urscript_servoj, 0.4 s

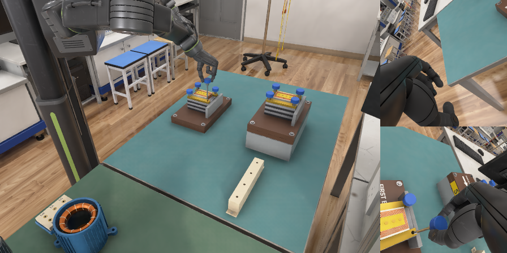R joints 108 48 -124 122 49 -62 87, 500 -180 176, -2 -6 -100, 100 0 -2, 11, tips 14 22 105, 14 53 106, 5 38 53, -9 36 47, -18 35 43. L joints 102 82 -116 125 65 -44 31, 453 289 181, 0 0 -100, -93 38 0, 16, tips 14 -20 90, 14 -59 92, 5 -36 62, -8 -34 55, -18 -33 50. Torso joints 743. Base. Camera 354 -1074 617, 7 81 -58, 99 -11 -3
servoj([1.8768, 0.8446, -2.1681, 2.1247, 0.8606, -1.0812, 1.5141]) # right
rq_move(219) # right
set_thumb([0.014, 0.022, 0.105]) # right
set_index([0.014, 0.053, 0.106]) # right
set_middle([0.005, 0.038, 0.053]) # right
set_ring([-0.009, 0.036, 0.047]) # right
set_little([-0.018, 0.035, 0.043]) # right
servoj([1.7749, 1.4346, -2.0188, 2.1842, 1.1261, -0.7630, 0.5372]) # left
rq_move(205) # left
set_thumb([0.014, -0.020, 0.090]) # left
set_index([0.014, -0.059, 0.092]) # left
set_middle([0.005, -0.036, 0.062]) # left
set_ring([-0.008, -0.034, 0.055]) # left
set_little([-0.018, -0.033, 0.050]) # left
set_torso([0.743])
set_base([0.000, 0.000, 0.0000])

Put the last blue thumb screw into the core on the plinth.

servoj([1.8657, 0.8427, -2.1699, 2.1195, 0.8463, -1.0774, 1.5198]) # right
rq_move(255) # right
set_thumb([0.016, 0.042, 0.099]) # right
set_index([0.016, 0.033, 0.099]) # right
set_ring([-0.009, 0.036, 0.046]) # right
rq_move(206) # left
set_thumb([0.014, -0.019, 0.090]) # left
set_middle([0.006, -0.036, 0.062]) # left
set_little([-0.018, -0.033, 0.049]) # left
set_base([0.000, 0.000, 0.0001])
